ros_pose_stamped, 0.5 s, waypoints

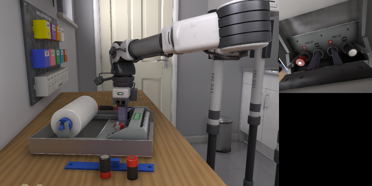R 584 -89 47, 2 -1 -100, -53 -85 0, 36. Base. Camera 861 565 278, -45 -87 -19, -89 46 -1
pose: {position: {x: 0.5840, y: -0.0893, z: 0.0466}, orientation: {x: 0.962, y: -0.274, z: 0.012, w: 0.004}}
gripper: {position: 0.0361}
base: {forward: 0.0000, left: 0.0000, turn_left: 0.000}

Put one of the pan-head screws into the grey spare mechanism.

pose: {position: {x: 0.5841, y: -0.0887, z: 0.0995}, orientation: {x: 0.962, y: -0.274, z: 0.012, w: 0.004}}
